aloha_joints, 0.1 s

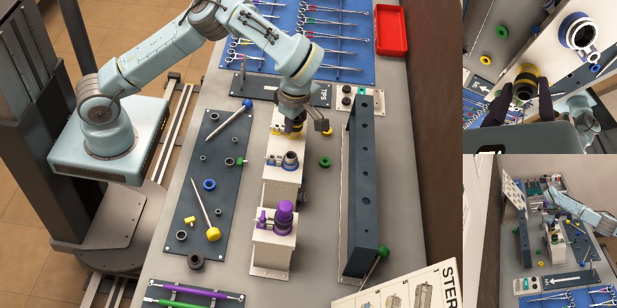R joints -26 54 -89 73 13 122 120, 601 -114 159, 1 -1 -100, -53 -85 0, 43. Torso joints 413. Base. Camera 606 -826 917, -12 62 -77, 98 19 0
[-0.454, 0.943, -1.562, 1.278, 0.224, 2.138, 2.086, 0.60, 0.413, 0.000, 0.000, 0.000]

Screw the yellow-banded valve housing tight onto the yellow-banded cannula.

[-0.409, 0.865, -1.392, 1.225, 0.177, 2.032, 1.745, 0.60, 0.413, 0.000, 0.000, 0.000]
